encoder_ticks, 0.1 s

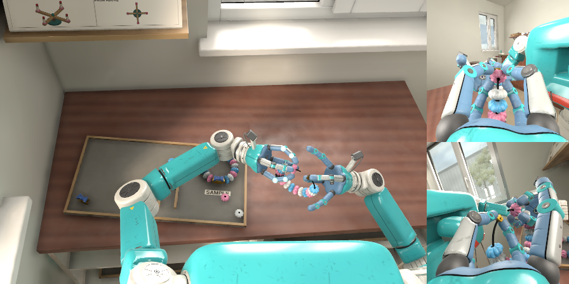R joints 18 33 -17 116 144 -58 78, 343 -104 224, -16 89 42, 38 45 -81, 6, tips 0 -9 123, 76 0 122, 0 10 123, -76 0 122. L joints 59 26 -53 84 -15 63 -137, 372 -60 227, -53 -79 29, -49 57 66, 23, tips 0 19 123, 18 0 123, 0 -18 123, -19 0 123. Torso joints 367. Base. Camera -138 196 1080, 57 -5 -82, -3 -100 4
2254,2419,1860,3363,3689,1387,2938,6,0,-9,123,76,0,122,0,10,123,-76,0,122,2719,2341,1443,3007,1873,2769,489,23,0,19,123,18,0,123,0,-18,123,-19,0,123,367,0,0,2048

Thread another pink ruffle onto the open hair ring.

2254,2418,1860,3363,3689,1387,2938,0,0,-3,119,75,0,122,0,1,118,-75,0,122,2718,2342,1443,3007,1873,2770,489,31,0,24,123,22,0,123,0,-22,123,-23,0,123,367,0,0,2048
